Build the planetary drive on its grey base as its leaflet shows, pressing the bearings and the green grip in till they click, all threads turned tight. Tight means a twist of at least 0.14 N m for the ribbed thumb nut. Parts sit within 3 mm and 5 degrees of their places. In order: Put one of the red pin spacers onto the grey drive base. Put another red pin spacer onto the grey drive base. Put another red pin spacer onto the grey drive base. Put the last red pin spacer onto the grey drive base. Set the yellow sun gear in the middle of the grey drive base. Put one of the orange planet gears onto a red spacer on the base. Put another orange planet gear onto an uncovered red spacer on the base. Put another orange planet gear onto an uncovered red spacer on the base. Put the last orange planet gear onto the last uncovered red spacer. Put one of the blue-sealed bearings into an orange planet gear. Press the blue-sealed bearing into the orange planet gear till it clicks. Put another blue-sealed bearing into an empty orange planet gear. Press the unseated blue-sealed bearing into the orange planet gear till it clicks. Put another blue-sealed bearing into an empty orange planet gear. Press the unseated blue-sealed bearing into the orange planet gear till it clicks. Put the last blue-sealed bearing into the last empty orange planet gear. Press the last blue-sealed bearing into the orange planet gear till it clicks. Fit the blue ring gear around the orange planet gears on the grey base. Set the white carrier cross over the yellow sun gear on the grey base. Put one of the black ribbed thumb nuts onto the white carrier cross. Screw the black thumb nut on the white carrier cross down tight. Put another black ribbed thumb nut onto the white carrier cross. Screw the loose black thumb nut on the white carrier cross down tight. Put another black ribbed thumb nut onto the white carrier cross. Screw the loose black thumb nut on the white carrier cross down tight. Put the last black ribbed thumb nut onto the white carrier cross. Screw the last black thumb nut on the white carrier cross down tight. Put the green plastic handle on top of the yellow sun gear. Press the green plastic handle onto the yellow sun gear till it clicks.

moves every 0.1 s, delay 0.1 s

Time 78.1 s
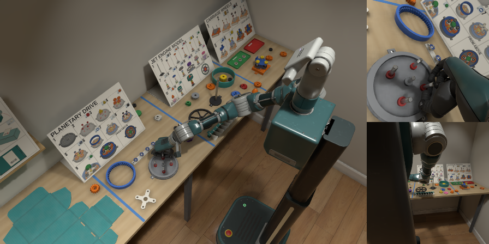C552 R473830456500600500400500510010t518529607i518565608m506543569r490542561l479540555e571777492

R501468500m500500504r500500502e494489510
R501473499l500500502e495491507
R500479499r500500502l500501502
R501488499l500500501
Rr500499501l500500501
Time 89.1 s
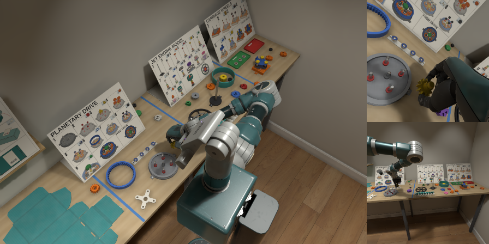C552 R488811461500600499419500559019t516523624i515572626m506544566r490542558l478541553e583729464

hold
hold
hold
hold
hold
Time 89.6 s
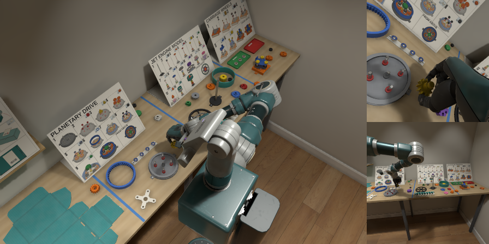C552 R489811461500600499419500559019t516523624i515572626m506544566r490542558l478541553e583729464

hold
hold
R496499493
R490500486500501500500
R481501476500503500500
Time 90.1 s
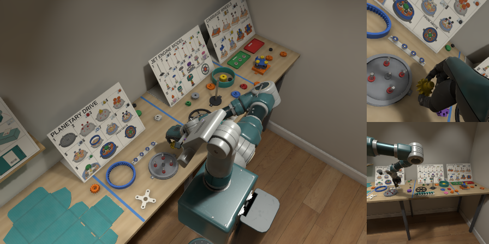C552 R487811460500600499420500559019t516523624i515572626m506544566r490542558l478541553e582730464

R475503469501505500500
R473508466501505500500
R475513469501503500500
R485516481
R496516492500501500500
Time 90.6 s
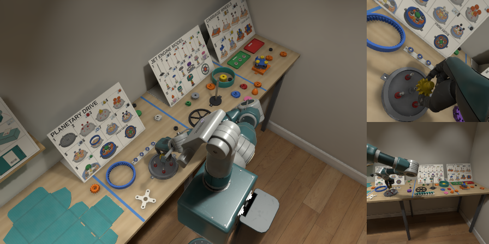C552 R474815445500600500424500565019t516523624i515572626m506544566r490542558l478541553e571753461

R501510498
hold
R500500499
hold
R500500499
R500503499
R501507499501500501500
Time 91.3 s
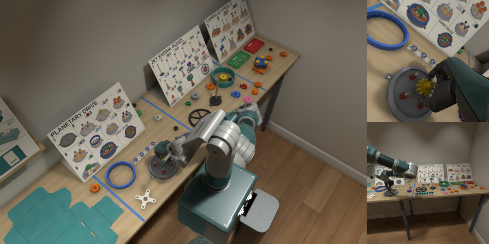C552 R474819444500600500424500565019t516523624i515572626m506544566r490542558l478541553e569758460

R501509499
R500508499
R500510499
R500511499t499505499i500494498
R500511498
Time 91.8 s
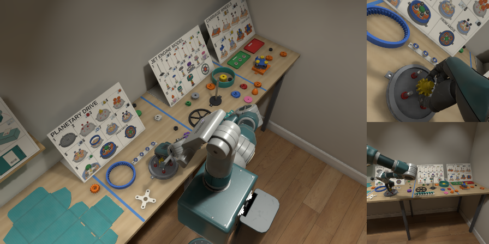C552 R474824445499600501424499565019t516524624i515572626m506544566r490542558l478541553e570759459

R500509498
hold
R501501498
hold
hold
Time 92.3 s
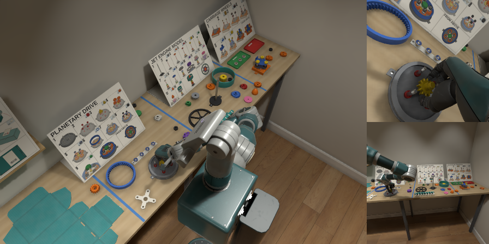C552 R474828445499600501424499565019t514524624i515572625m506544566r490542558l478541553e569761457

Rt501503500i501495500
Rt500501500i500498500
Rt500499500i500501500
Rt500499500
Rt500498500i500502500
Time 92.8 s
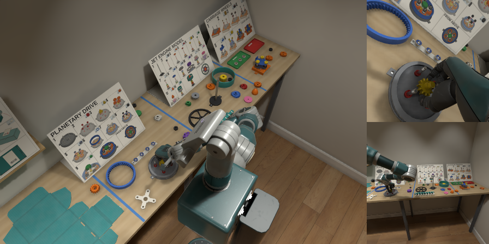C552 R474828445499600501424499565020t514523624i515573625m506544566r490542558l478541553e570761457

Rt500497500i500502500
Rt500495500i500504500
Ri500504500
Rt500496500i500502500m500499503r500499502l500499502
Rt500497500m500500506r500499505l500499504
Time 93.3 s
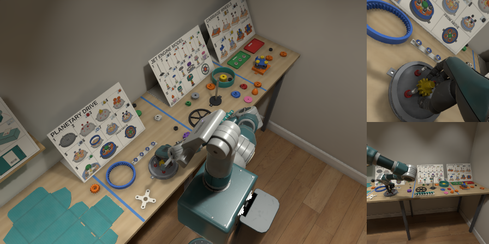C552 R474828444499600501424499565028t514518624i515578625m506544566r490542558l478541553e570761457

R500498499m500500506r500499504
R500493499t501498500m500500505r500500504
R500486499m500500503r500500502l500500502
R500477499m500500502r500500502e500486508
R498471498t500497500i500503500r500500502
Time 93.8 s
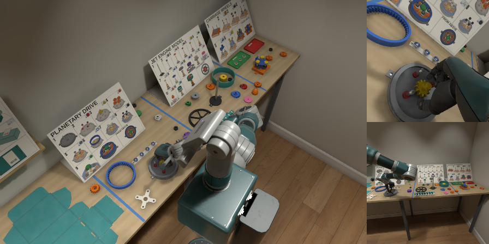C552 R474824445499600501424499565030t515516624i515578625m506544573r490541564l478540558e570760458

R486471494500498500500t500494500i500506500l501500501
R471475488500496500500r500499501
R455483481500491500500r500499501l501499501
R445491477500487500500
R441496475500485500500
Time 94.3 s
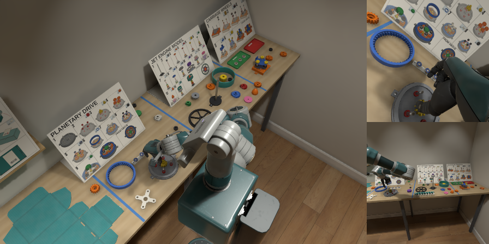C552 R460812439499600500418499558039t515510624i515584625m506544574r490540566l479540559e559762460

R440498475500484500500e444515492
R440499475500484500500e444509492
R440498476500484500500e445505489
R441499476500485501500e447502486
R441501475500485501500
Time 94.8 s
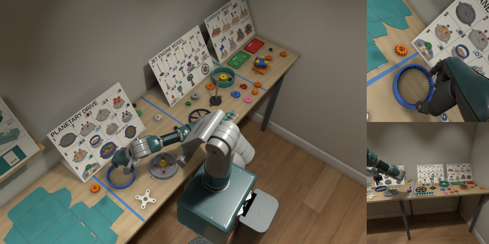C552 R430811428501600500406501535039t515510624i515584625m506544574r490540566l479539559e528770455

R441505475500484501500
R443509477500485501500
R452519481500489501500
R465528485500494501500
R482529492
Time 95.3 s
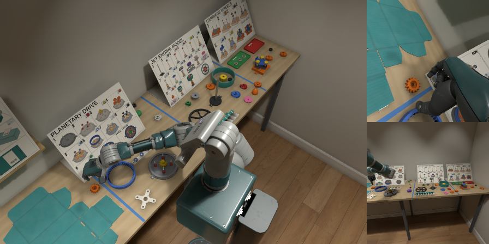C552 R400815416501600500400501509039t515510624i515584625m506544574r490540566l479539559e502769443

R495522497501499501500
R501513500
hold
hold
hold
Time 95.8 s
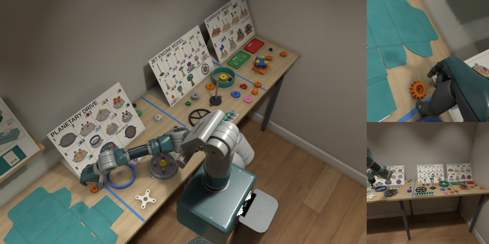C552 R395825414500600500400500506039t515510624i515584625m506544574r490540566l479539559e498771438

R501504499500499500500
R502509500500498500500
R502514500500498500500
R501516500
R501513499500499500500
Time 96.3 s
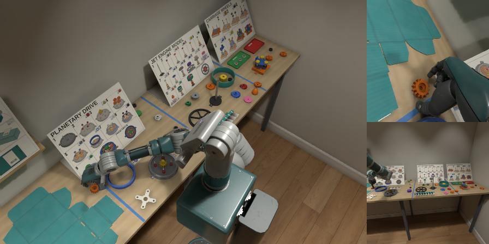C552 R395829415500600500400500503039t515510624i515584625m506544574r490540566l479539559e499772438

R501509498
hold
R500501499
hold
Rt500507500i500494500
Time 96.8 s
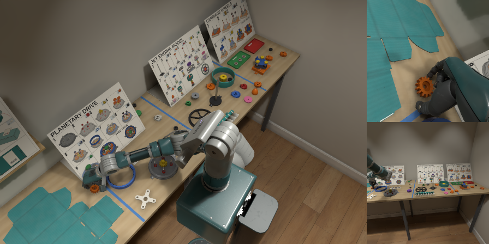C552 R395833415500600500400500503039t515510624i515584625m506544574r490540566l479539559e499773436

Rt500513500i500488500
Rt500513500i500487500
Rt501503500i501497500
Rt501506499i502493499m500500498r500501498l500500498
Rt501511498i502488498m500500497r500500497
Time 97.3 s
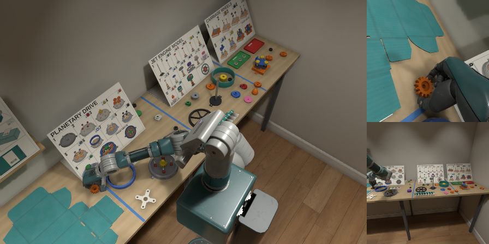C552 R395833415500600500400500503026t515518624i515575625m506544574r490540566l479539559e499773436

Rt500512498m500500497l501500497
Rt500514497i501486497m500500497r500500497
Rt501514497i501487497m500500497r500500497l501501498
Rt501509499i501491499m500500497r500500497l500500498
Rt500505500i500495500m500500497r500500497l500500498
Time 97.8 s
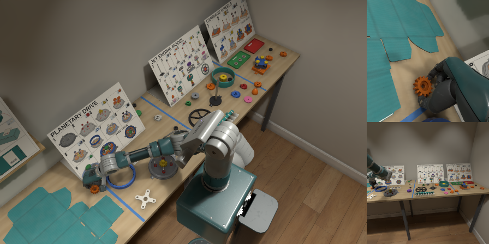C552 R395833415500600500400500503022t515521624i515572625m506544569r490540561l479540556e499773436

R501497499m500500497l500500498e499496503
R501492499m500500497r500501498l500501498
R500484499t501506499m500501498
R500476498
R504469499i501494499r499502499l500501500
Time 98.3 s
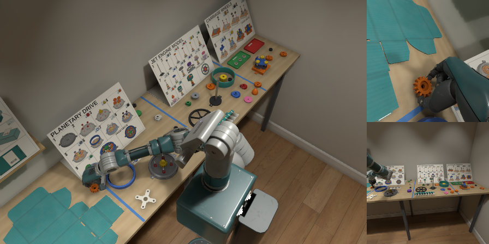C552 R395828415500600500400500503023t515521624i515573626m506544565r490541558l479540553e499772438

R512465502500499500500
R527468506
R543474510500498500500t500507499
R555483513t500508498i501492498l500500499
R560491514500498499500t500510498i501491498m500500499r500500499e552493529
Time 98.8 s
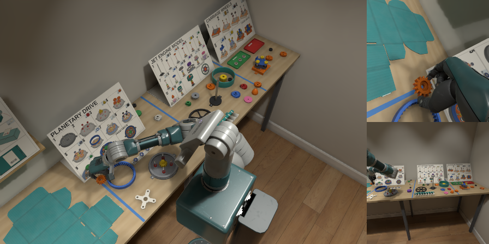C552 R406813417499600500400499501023t515521624i515573626m506545565r490542558l478541553e508769448

R561497514500497499500t500511498i501489498e555490527
R561500514500497499500t501512498i501488498r500501498l500500499
R561501514499497499500t501514497i501487497m500500499
R561501514i502487497
R561501514500498499500
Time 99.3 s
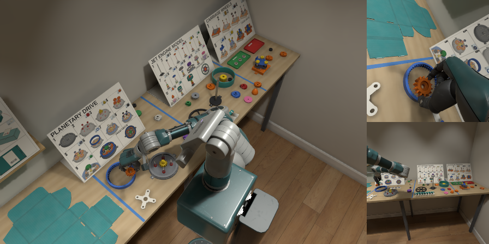C552 R442811426500600500400500496022t515521624i515572625m506545563r490543556l478541551e538764461

R560502514500497499500
R557504513t501514497i501486497
R551508512500499500500
R538511508500499500500t501512498i501488498
R521513504t501508499i501493499
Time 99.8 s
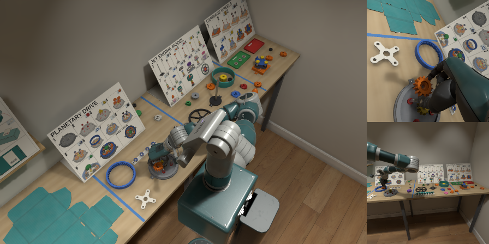C552 R472813434500600501400500493022t515521624i515572625m506545563r490543556l478541551e569747465

R508511501t501506499i501494499r500500501
R502506499m500500501r500499501l501500501
hold
Rm500500502r500499501
hold
hold
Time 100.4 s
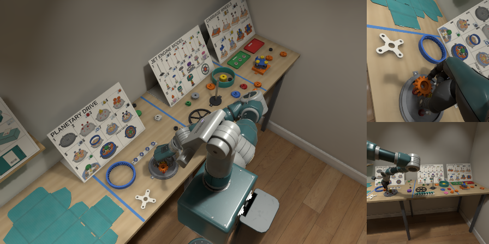C552 R475817435500600500400500492023t515521624i515573625m506545564r490542557l478541552e573744465

R500502503499498500500
R499505506498497500500
R499507504
R500508500
R500510498
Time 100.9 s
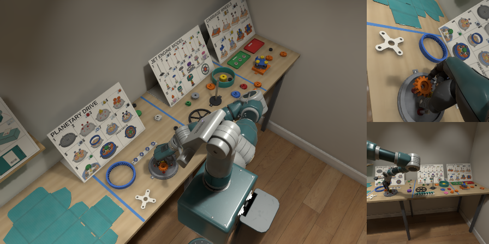C552 R475819437500600498401500490023t515521624i515573625m506545565r490542558l478541552e573744465

R500511498
R501510499
R501508499
R500508499
R500508498
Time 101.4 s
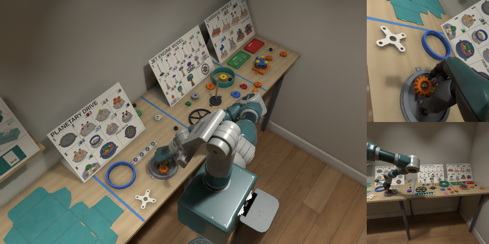C552 R475825437500600498401500490023t515521624i515573625m506545565r490542558l478541552e572747464

R500507498
R501505499
R501503499
hold
Rt499507499l500500501
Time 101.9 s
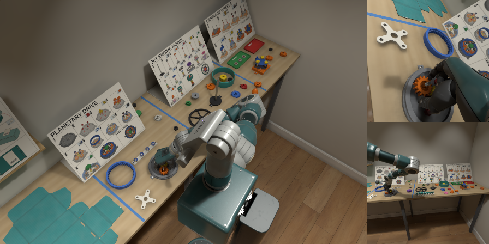C552 R475828437500600498401500490023t515521624i515573625m506545565r490542558l478541552e572748463

hold
Rt500505499i501495499
Rt500502500i500498500l500500499
Rt501499500i500501500
Rt501498500i500501500
